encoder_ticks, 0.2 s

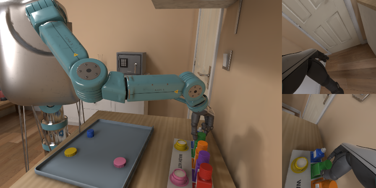R joints 27 48 -10 67 62 -57 -25, 521 -501 112, -1 -1 -100, 98 18 -1, 24, tips 15 20 124, 15 74 125, 7 44 74. L joints -25 52 -4 117 21 -44 35, 335 368 43, 0 0 -100, -100 0 0, 96, tips 15 12 123, 21 -106 124, 4 -106 125. Torso joints 382. Base. Camera 111 -915 419, 37 89 -28, 93 -38 2
2361,2594,1937,2814,2751,1398,1764,24,15,20,124,15,74,125,7,44,74,1767,2636,1999,3382,2287,1543,2446,96,15,12,123,21,-106,124,4,-106,125,382,0,0,2048

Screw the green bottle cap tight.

2490,2573,1905,2614,2912,1290,1363,23,15,20,124,15,74,125,7,44,74,1767,2636,1999,3382,2287,1543,2446,96,15,12,123,21,-106,124,4,-106,125,382,0,0,2048
